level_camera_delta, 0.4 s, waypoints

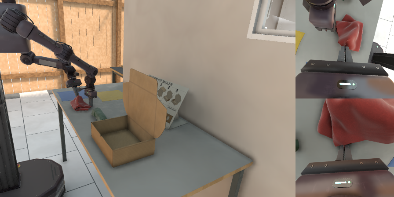R -412 649 1545, 0 100 0, -69 0 72, 3. L -529 583 1582, 36 85 -38, -72 0 -69, 2. Base. Camera 1461, 2 34 94, 100 -6 0

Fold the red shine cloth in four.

R499492498500505500502 L500497500500502500498 B500500500
